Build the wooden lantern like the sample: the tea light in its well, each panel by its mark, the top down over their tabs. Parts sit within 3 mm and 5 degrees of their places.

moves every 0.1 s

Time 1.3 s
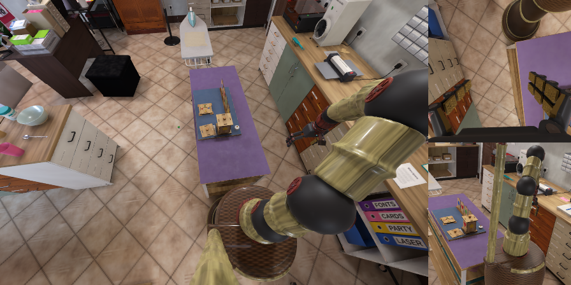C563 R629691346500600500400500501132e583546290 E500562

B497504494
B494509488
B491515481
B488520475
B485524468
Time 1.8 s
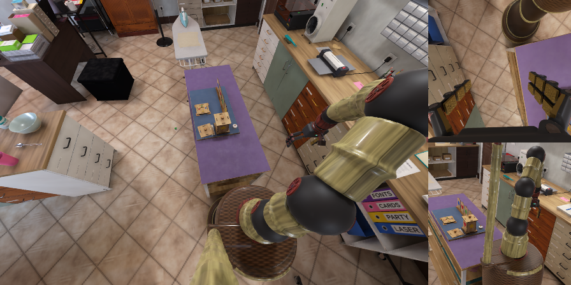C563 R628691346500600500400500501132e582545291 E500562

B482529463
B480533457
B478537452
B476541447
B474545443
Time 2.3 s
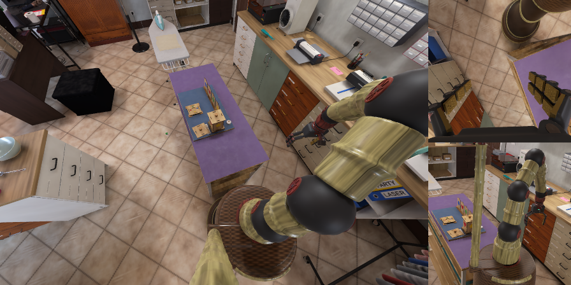C563 R628691346499600500400499501132e583546292 E500562

B472548439
B471550436
B470552434
B469554432
B469555431
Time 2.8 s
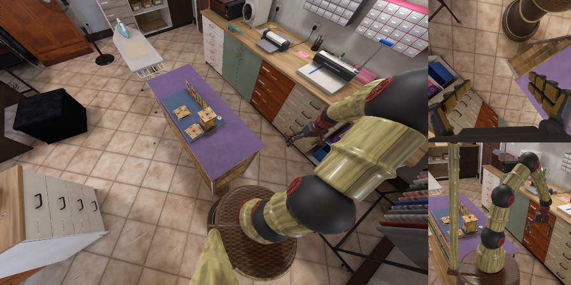C562 R628691347499600500400499501132e583546293 E500562

B469555430
B469555430
B469555430
B469554432
B470552434
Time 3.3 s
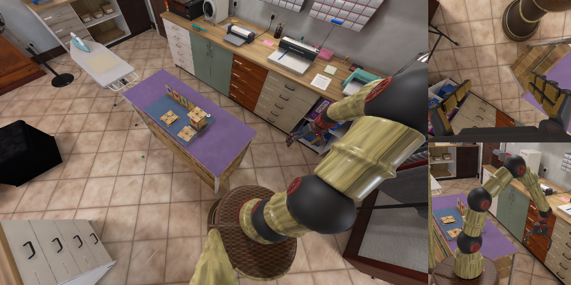C562 R629691347499600500400499501132e584546294 E500562

B471550436
B472548439
B474545443
B476541448
B478537452
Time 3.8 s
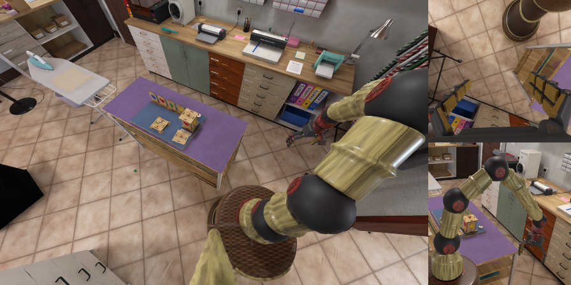C562 R629691347500600500400500501132e584546293 E500562

B480533457
B482529462
B485525469
B488520475
B491515481
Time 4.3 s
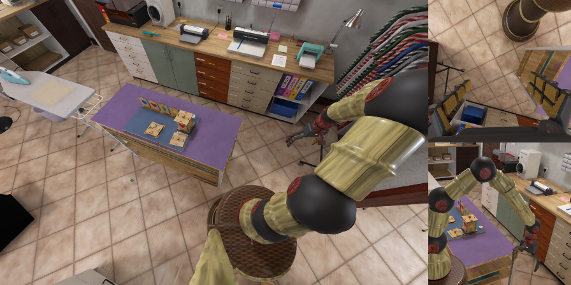C562 R629691347500600500400500501132e584546292 E500562

B494509487
B497504494
B500503499
B502507501
B503513500
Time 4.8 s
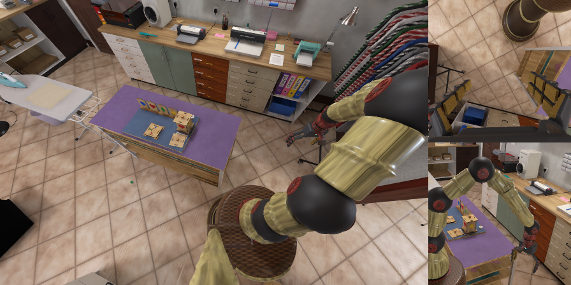C563 R628692347499600500400499501132e582546291 E500562

B504520500
R495497498 B506526500
B507532501
B509537501
B510543501
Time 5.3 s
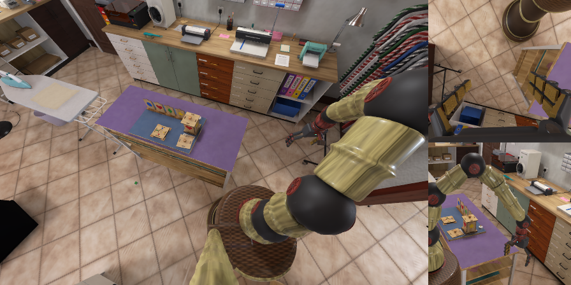C562 R628691347500600500400500501132e584546290 E500562

B511548500
B511553500
B513557501
B514561501
B514564501
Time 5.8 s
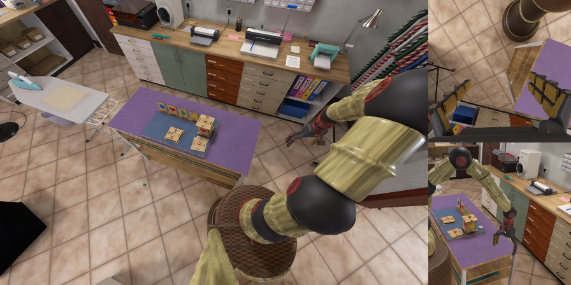C562 R628691347500600500400500501132e585546290 E500562

B515567501
B516570501
B516572501
B516573501
B517574501
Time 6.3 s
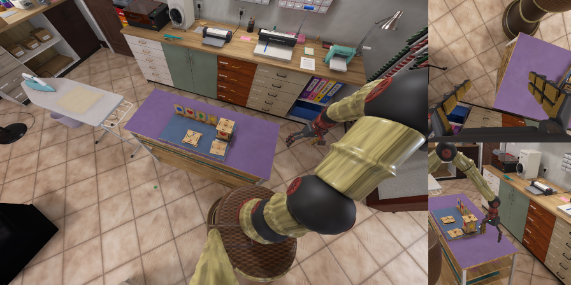C563 R629691346500600500400500501132e586546289 E500562

B517575500
B517575501
B516574501
B516573501
B516571501
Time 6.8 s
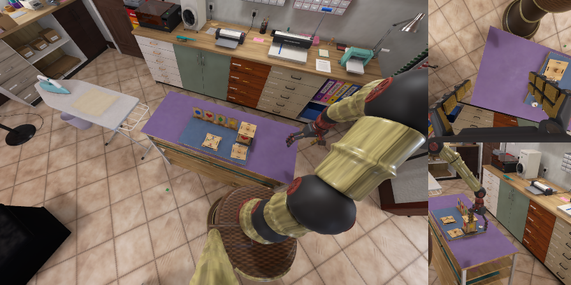C563 R629691346500600500400500501132e587546289 E500562

B516569501
B515567501
B514564500
B513559500
B512555501
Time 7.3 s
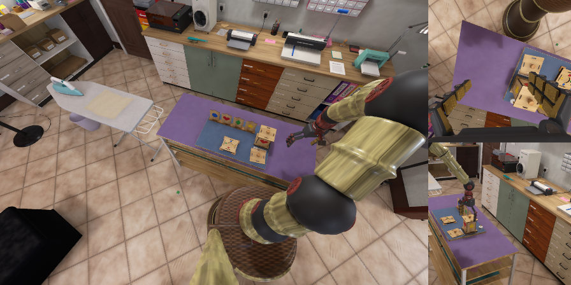C563 R629691346500600500400500501132e587546289 E500562

B511551501
B510547501
B510541500
B508536500
B507530500
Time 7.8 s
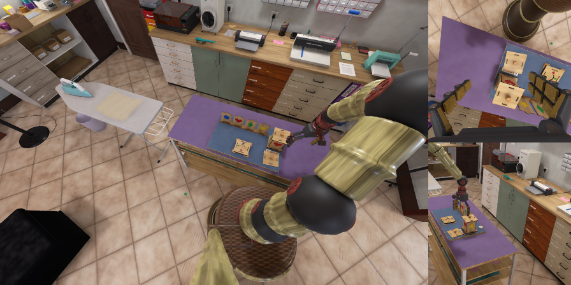C563 R629691346500600500400500501132e585546290 E500562

B505524500
B504518500
B502512500
hold
hold
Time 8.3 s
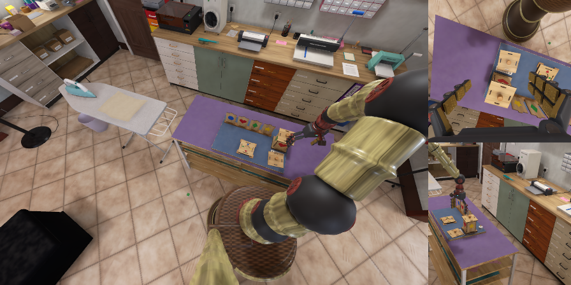C563 R629691346500600500400500501132e584546290 E500562

hold
hold
hold
hold
hold
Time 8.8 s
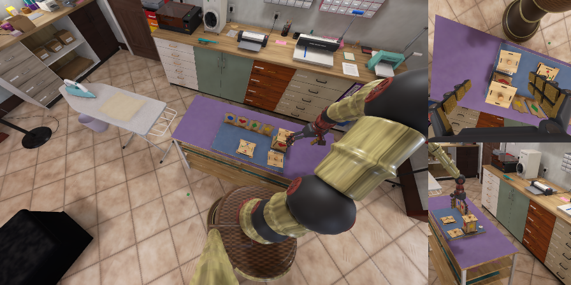C563 R629691346500600500400500501132e583546290 E500562

hold
R500500503500500500460
R501502509500500500460
R503504519500499500460
R505507529
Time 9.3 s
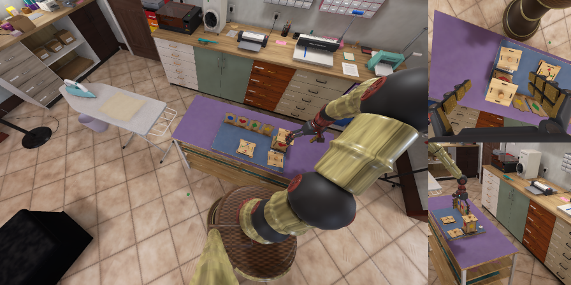C562 R630693353499600499400499500132e584548294 E500562

R507510541501498500500
R508513549501497499460
R509514554501497499460
R509514555501498500460
R509514556501498500460
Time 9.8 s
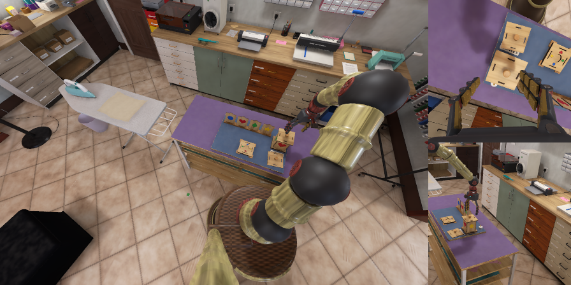C563 R635701379499600499400499496094e590561311 E500562

R509514555501497499460
R509517551502497499465
R508521544
R505527530502499500500
R502533516
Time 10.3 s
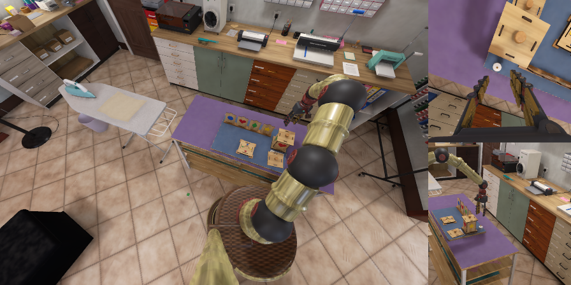C563 R639713400499600499400499493054e595580326 E500562

R500538506501499499500
R499541500
R499537498
R499529498
R500518499
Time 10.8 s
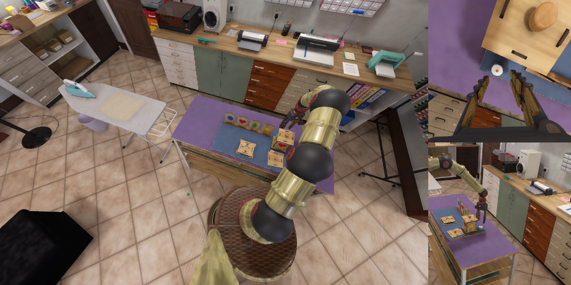C563 R640732402500600499400500492054e598593332 E500562

R499511498
hold
hold
hold
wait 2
R498497498
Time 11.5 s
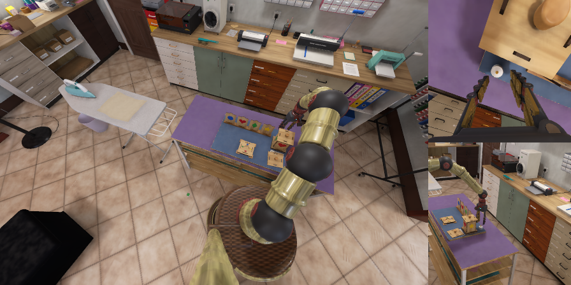C563 R640734402500600500400500492054e599595333 E500562

R497497498
hold
hold
hold
R502499497500503500500
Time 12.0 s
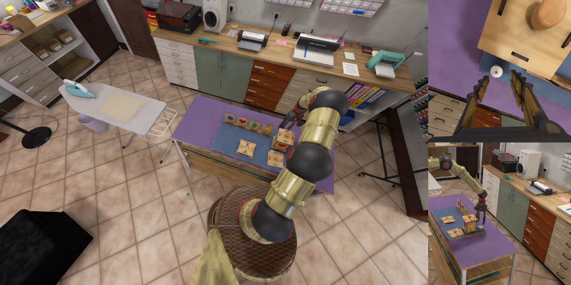C563 R639734401500600500400500493054e598595333 E500562

R504501495500505500500
R505506494500506500500
R504512495501505500500
R502517496500504500500
R500519498
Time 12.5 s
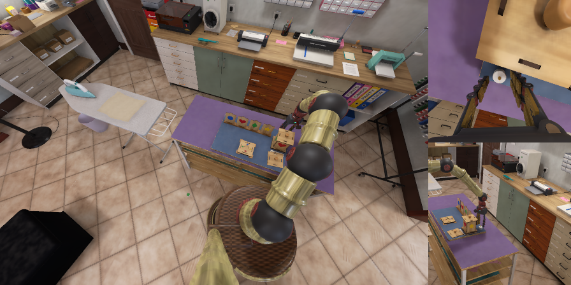C563 R642741400499600499400499502054e600599333 E500562

R499514500
R498509499
hold
hold
R499498499
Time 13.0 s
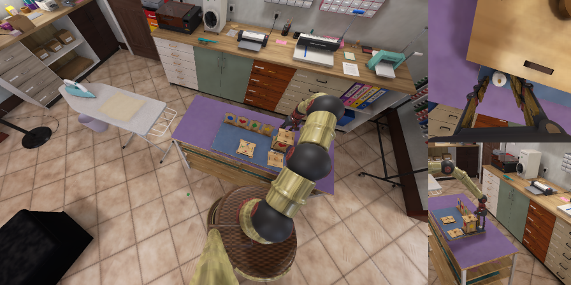C563 R641744399500600500400500501054e601602334 E500562

hold
hold
hold
R499497499501500500480
hold
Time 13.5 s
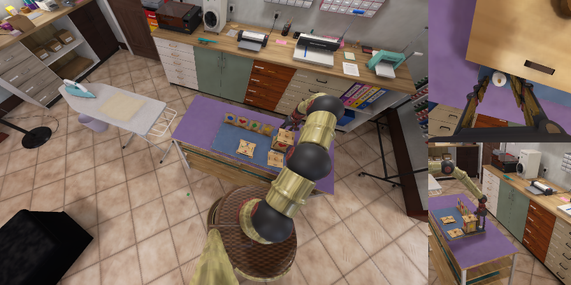C563 R641744400500600500400500501054e601602334 E500562

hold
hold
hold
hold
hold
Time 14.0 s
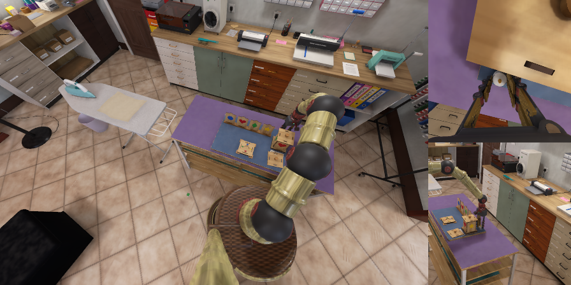C563 R641744400500600500400500502036e601602334 E500562

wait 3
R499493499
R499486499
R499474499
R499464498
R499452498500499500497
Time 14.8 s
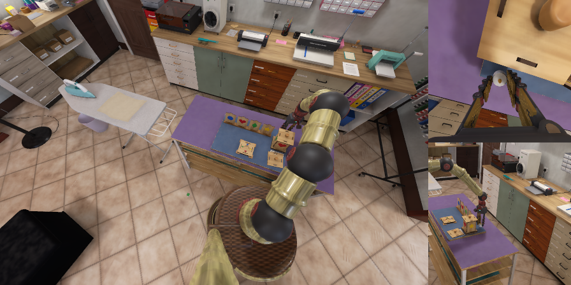C563 R641736399500600501400500501037e600595332 E500562

R498445498
R495440498499498500500
R490441495499496500500
R482448492499493500500
R473459488499489500500
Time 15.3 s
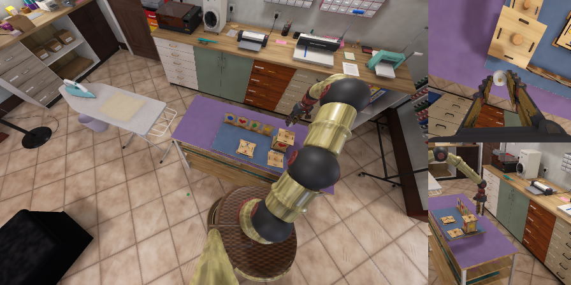C563 R638707398500600501400500495036e593576324 E500562

R463476484499484501500
R455491481499481501500
R450508479500478500500
R448519478500477500500
R446525476499477501500
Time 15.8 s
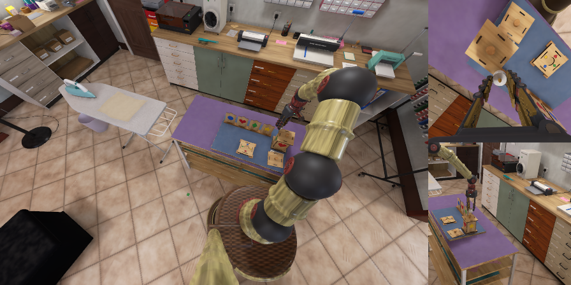C563 R616706389500600500408501461036e582565319 E500562

R447526477499477501500
R448526477500477500500
R449525478500478500500
R451524478500479501500
R453524479500479501500
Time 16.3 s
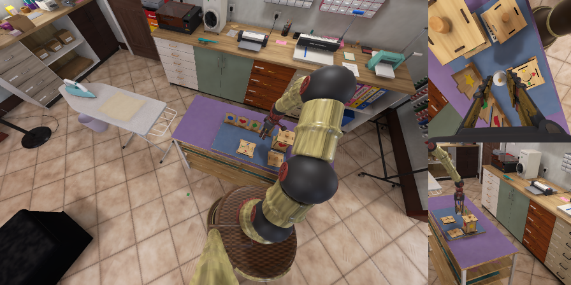C563 R589720378500600500431500428036e571565320 E500562

R455524480500480501500
R458523482500482500500
R463520484500484500500
R469518486500486501500
R477515489500490501500
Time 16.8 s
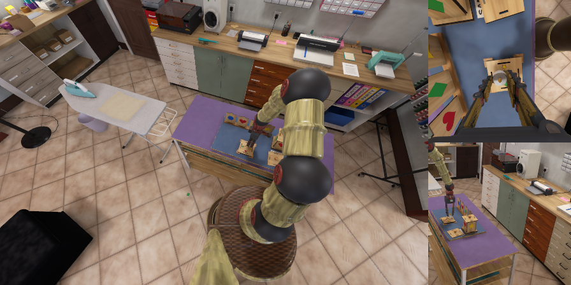C563 R569732370501600500457500410036e561569323 E500562

R485512492500493501500
R493508496
R498506498
R501503499
hold
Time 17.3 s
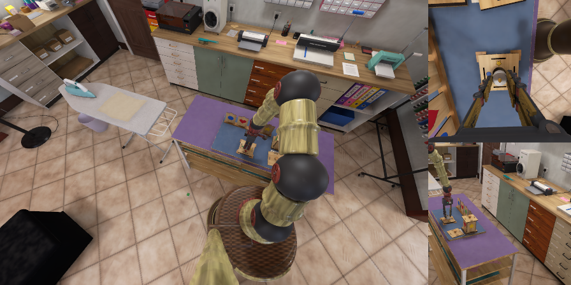C563 R564737368500600499463499407036e559572326 E500562

hold
hold
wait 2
R501499499
R502499499
hold
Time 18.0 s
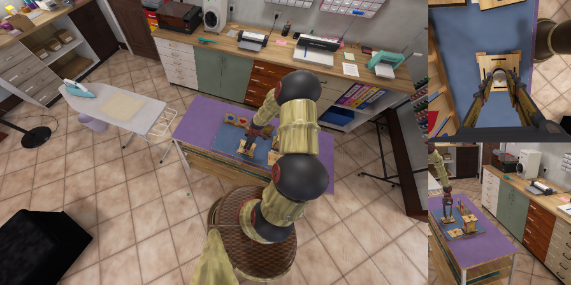C563 R565737368500600500463500407036e559572326 E500562

hold
R500498499
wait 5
R501500499
R502502499
R502503498
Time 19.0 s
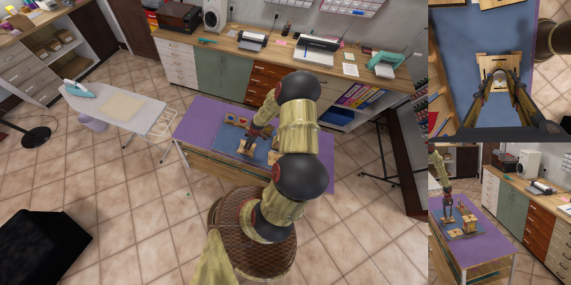C563 R565738368500600500463500407036e559572326 E500562

R501503498
R500503499
R500503499
R500503499
R501502498
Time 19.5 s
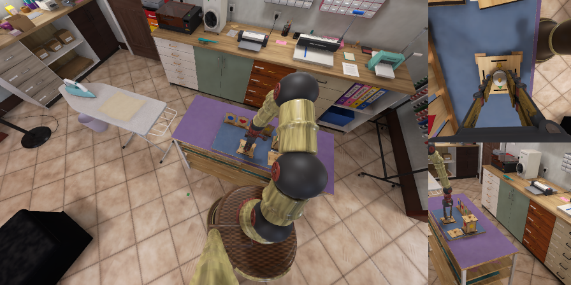C563 R565740368500600499463499407036e559574327 E500562

R501502499
R500503499
hold
R500501499
hold
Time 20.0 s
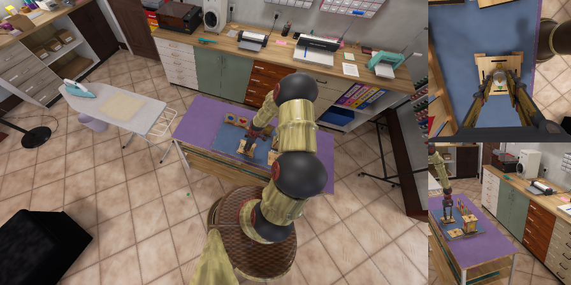C563 R565741368500600500463500407036e560575328 E500562

hold
R500500499501500500511
hold
hold
hold
hold
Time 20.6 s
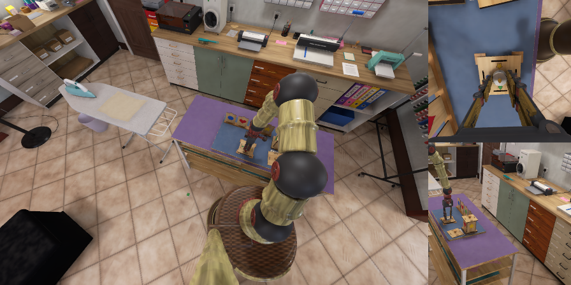C563 R565741368500600500463500407037e559575328 E500562

hold
hold
hold
R501496499
R501492499
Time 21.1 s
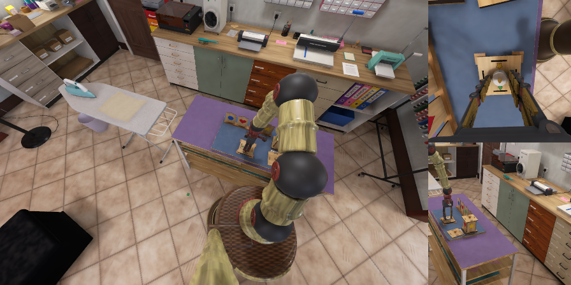C563 R565741368500600500463500407047e560575327 E500562

R500483500
R500473501
R499464510
R498460522
R496461536
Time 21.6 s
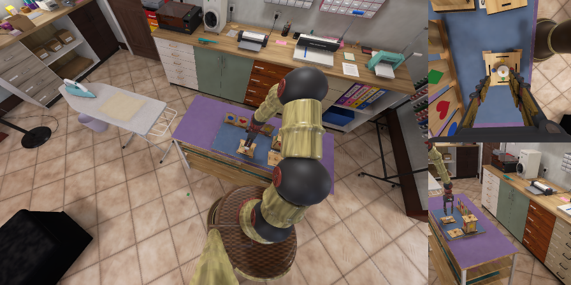C563 R565727373500600501463501407047e558566322 E500562

R496466545
R495471551
R495475553
R495478553
R495481550
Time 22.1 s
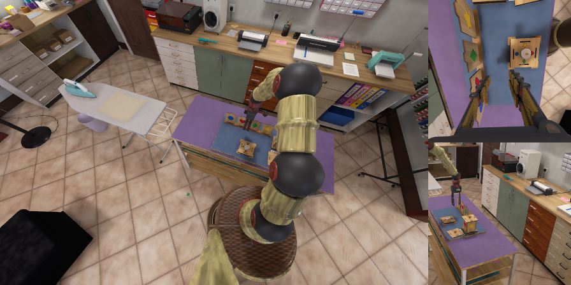C563 R562713399500600500463500407047e556567327 E500562

R495484544
R496487537
R497491529
R499495521
R500500512
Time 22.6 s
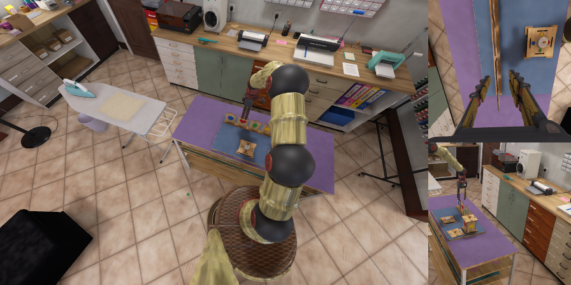C563 R561708417500600500463500407047e555573334 E500562

R500503505
R500504499
hold
R501499499
hold
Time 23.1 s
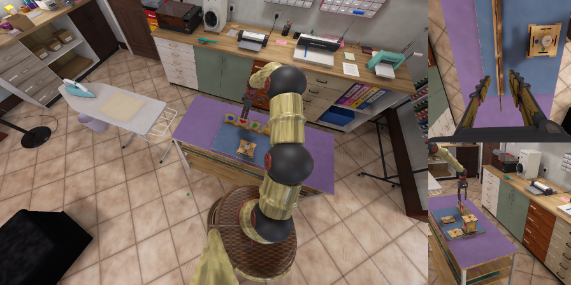C563 R560710419500600500463500407047e555575335 E500562

hold
hold
R501502499500499500474
R501507498
R501515498
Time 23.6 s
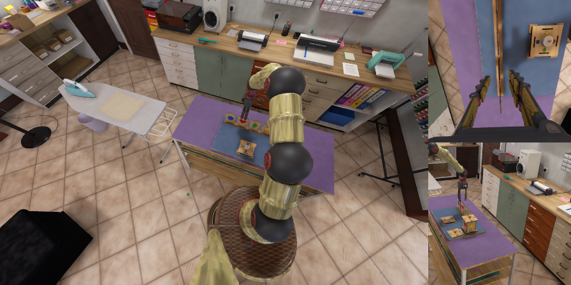C563 R560712419500600500463500407047e555576336 E500562

R500521499
R500523499
R500521499
R501514499
R501508499
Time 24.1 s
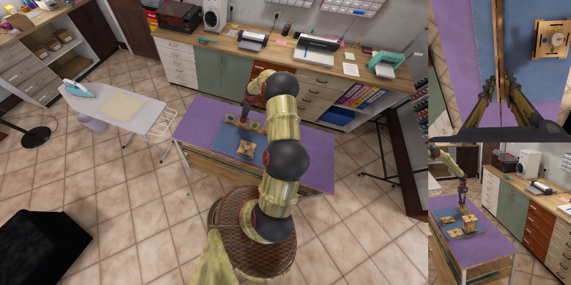C563 R560723419500600500463500407021e555583339 E500562

R501502499
hold
hold
R500498499500500500479
hold
hold
